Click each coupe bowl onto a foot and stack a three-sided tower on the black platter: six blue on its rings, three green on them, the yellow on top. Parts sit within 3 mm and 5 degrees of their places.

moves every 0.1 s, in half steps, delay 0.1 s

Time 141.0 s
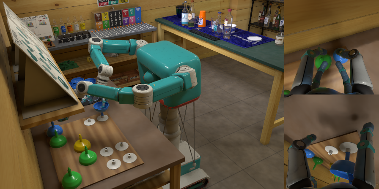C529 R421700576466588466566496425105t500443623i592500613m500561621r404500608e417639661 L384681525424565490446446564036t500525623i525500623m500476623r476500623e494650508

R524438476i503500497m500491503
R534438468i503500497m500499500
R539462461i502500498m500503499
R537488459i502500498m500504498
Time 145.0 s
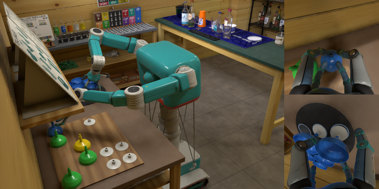C529 R407693624462589527445502417076t500453623i576500621m500542623r425500622e417629679 L373699537424564491446446565034t500524623i524500623m500476623r476500623e484659522

R502504501 L490522499t500495500i496500500m500505500r504500500
R502500501 L494510500t500495500i496500500m500505500r505500500
Rt500507500m500489499 L498502501t500495500i496500500m500505500
Rt500503500m500496500 Lt500495500i496500500m500505500r504500500
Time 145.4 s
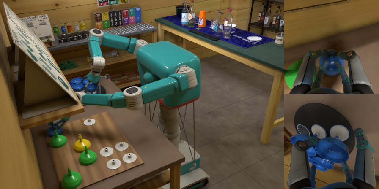C529 R407694624462589527445502417076t500453623i576500621m500542623r425500622e417630678 L371702537424564491447446565023t500518623i520500623m500482623r481500623e483661525

Rt500499500m500501500 L502498501t500495500i495500500m500505500r505500500
Rt500498500m500502500 Lt500497500i495500500m500505500
Rt500497500m500503500 Lt500501500i495500500m500501500r505500500
Rt500497501m500504500 Li500500499r505500500
Rt500491500i510500495m500512500r490500495 Lt500496498i497500498m500504498r502500499
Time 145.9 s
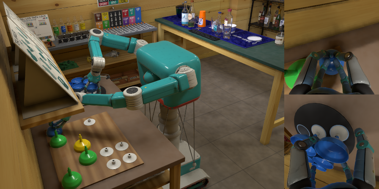C529 R407694624462589527445502417083t500449623i576500621m500545623r425500622e417630678 L371702537424564491447446565017t500516624i516500624m500485624r486500623e483661525

Ri514500492r488500494 Lt500492497i492500496m500509496r507500496
Rt500495499i514500492r486500492 Lt500491496i488500495m500512494r509500494
Rt500500499i511500492r489500492 Lr509500495
Rt500502500i507500494r491500493 Lt500492496m500513494
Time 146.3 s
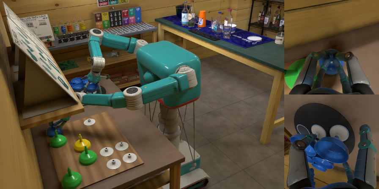C529 R407694624462589527445502417101t500441623i588500615m500555623r414500616e417630678 L371702536424564491446446565015t500514623i515500623m500486624r487500623e483661525

Rt500502500i505500496m500501500r494500495 Lt500491496i488500495r509500496
Rr496500497 Li487500493m500514493r510500495
Lt500489495i486500493m500515492r511500494
Rr499500499
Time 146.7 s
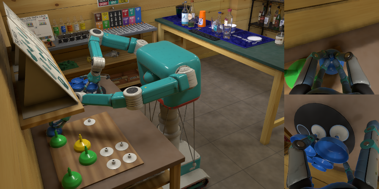C529 R407694624462589527445502417100t500443623i596500609m500556623r404500609e417630678 L371702536424564491446446565014t500514623i515500623m500486623r488500622e483661525

R502496501
R502492501 L502488501
R502482501r498500498 L503474503502500501500
R509464497 L511456505507500498500m500512494r509500495
R515448490498500499500 L521444508514498496500t500491496i488500494m500507497r505500498
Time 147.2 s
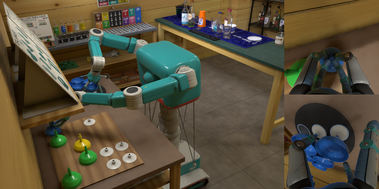C529 R407693624462589527445502417100t500443623i596500609m500556623r406500610e417629679 L372700537424564491446446564010t500513623i514500623m500490622r490500621e483660525

R521438479491500495500 L534442512530496490500t500493496i490501495m500505498r503501499
R524436469482500490500 L544448515544494484500i490501495
R518448461473500486500 L553456518556492481500t500491495i489501494r503501499
R511460455464502481500e501492523 L560464522563488479500i488501494m501507497r505501498
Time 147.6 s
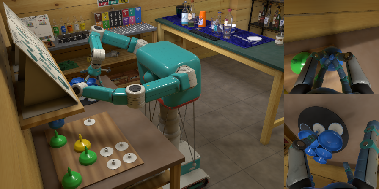C529 R411681619466592520445497417100t500443623i596500609m500556623r405500610e419624679 L378689539430571504440438550011t500514623i514500623m500490622r490500621e486655518

R507470454457502477500 L562468523566486480500t500490495i486501493m501508496r506501497
R505472454453500476500 L564468523566484480500t500489495i486501493m501509496r506501497
R504474453453500476500 L565470521566480482500i486502492m501509495r506502497
R502474452455502476500 L562470523568476483500i486502492m501508495r506502497
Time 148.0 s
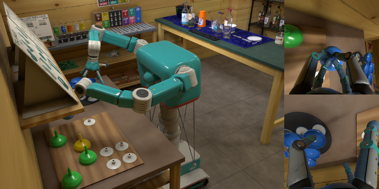C529 R413674608481598490443481420100t500443623i596500609m500556623r405500610e418625685 L392682545439572533426433510010t500513623i514500623m500490622r490500621e494656508

R504476453455502474500 L564470523565474484500i486502492m501508495r506502497e554526453
R504476453453500476500 L564470523565474486500i486502493m501508496r506502497e560524453
R504476453453500476500 L564470523563470485500t500489494i486502493m501508496r506502497
R504476453453502476500 L564470523561468485500i486503493m501508497r505503498
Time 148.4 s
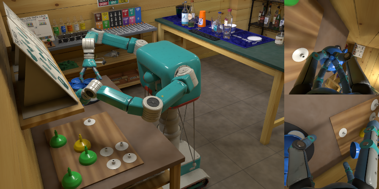C529 R414668595500588452436463432100t500443623i596500609m500556623r405500610e416634691 L408674550438555556421453460010t500513623i514500623m500490622r490500621e509663495

R504476453453502476500 L563472525560466487500i486503492m502508496r505503497
R505476456457502477500 L560472524556466487500i486503492m502508496r505503497
R503480461464502481500e494536505 L553476520547472489500i486503492m502508496r505503497
R502484471471500485500e495528503 L541480516538478491500i486503492m502507496r505503498
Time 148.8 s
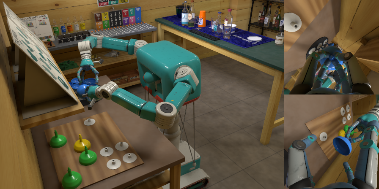C529 R414663584513566426428455447100t500443623i596500609m500556623r405500610e414643693 L421668555428537559433486427010t500513623i514500622m500490622r490500621e523664488

R503490484480500490500 L526486512525486493500i486503492m502507496r505503498
R502496492491500495500 L513492506511494497500i486503493m502507497r505503498
L505496504504498499500i486503493m502507497r505503498
Li486503493m502507497r505503498
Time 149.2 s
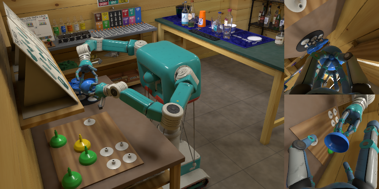C529 R414661580517556419425453453100t500443623i596500609m500556623r405500610e413646693 L426666557425531558439500421010t500513623i514500622m500490622r490500621e526664487

Li486503493m502507497r504503498
L500496500i486503492m502507496r504504497
R502496501 Li486503492m502507497r504504498
Li486504492m502506496r504504498
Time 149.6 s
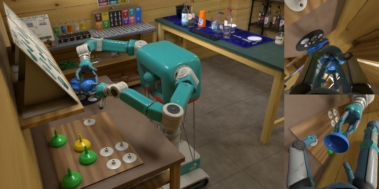C529 R414662580517556419425453453100t500443623i596500609m500556623r405500610e413646693 L426666557425531558439501420010t500513623i514500623m500490623r490500621e526664487

Lt500489493i486504492m502506497r504504498
Li486504492m502506497r504504498
R501500496498500499500 Li486504492m502506497r504504498
R502502488 Li486504492m502506497r504504498
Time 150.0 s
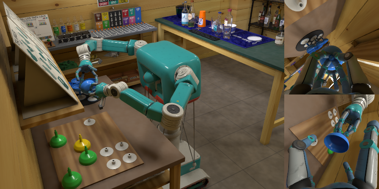C529 R414661580517556419425453453100t500443623i596500609m500556623r405500610e413646693 L426666557425531558439501420010t500513623i514500622m500490622r490500621e526664487

R501504477498498499500 L502498501i486504492m502506497r504504498
R500508465496498499500 Li486504492m502506497r504504498
R506508460496500499500 Li486504492m502506497r504504498
R510506465496500499500 Li486504492m503506497r504504498
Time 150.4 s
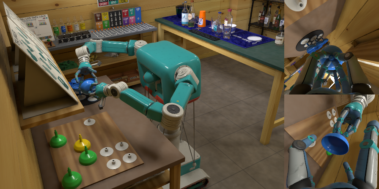C529 R414663575518554418425453453100t500443623i596500609m500556623r405500610e413648689 L426666557425531558439501420010t500513623i514500622m500490622r490500621e526664487

R512502474t500508500m500491500r498500499 Li486504492m503506497r504504498
R506500485t500512500m500488500 Li486504492m503506497r504504498
R506498493m500488500 Li486504492m503506497r504504498
Rt500503500m500488500 Li486504492m503505497r504504498
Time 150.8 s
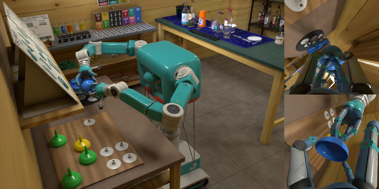C529 R416664568518553417425453453087t500450623i596500609m500550623r405500609e413649683 L426666557425531558439501420010t500513622i514500622m500490622r490500621e526664487

R502496501t500494500m500499500 Li486504492m503505497r504504498
Rt500499500m500494500r501500501 Li486504492m503505497r504504498
Rt500506500i497500503m500491499r504500504 Li486504493m503506498r504504499
Rt500511499i494500505m500484497r505500504 Li486504492m503506498r504504498
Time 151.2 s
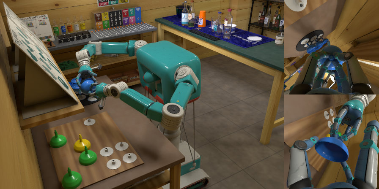C529 R416664568518553417425453453083t500449623i596500609m500545623r404500609e413649683 L426666557425531558439501420010t500513622i514500622m500489622r490500621e526664487

Ri494500505r505500504 Li486504493m503506498r504504498
Rt500511499i494500504m500483497r505500504 Li486504492m503506497r504504498
Ri495500504r505500504 Li486504492m503506497r504504498
Ri494500504r506500504 Li486504492m503505497r504504498
